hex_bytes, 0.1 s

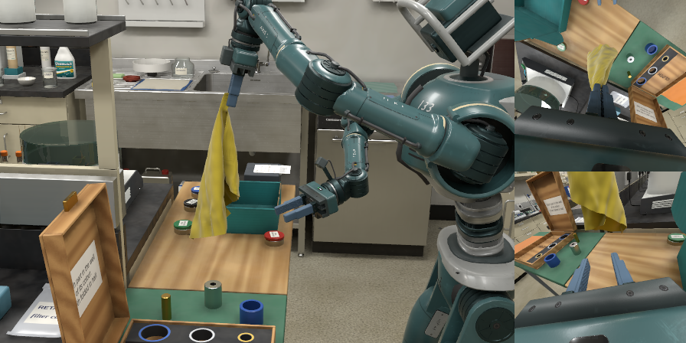R 69 630 1508, -89 24 -40, -41 -1 91, 40. L -55 335 1447, -24 97 2, 16 6 -99, 2. Base. Camera 760, 0 33 94, 100 -1 0

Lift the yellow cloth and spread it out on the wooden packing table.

800800800800800800A3A800800800800800800FFF800800800
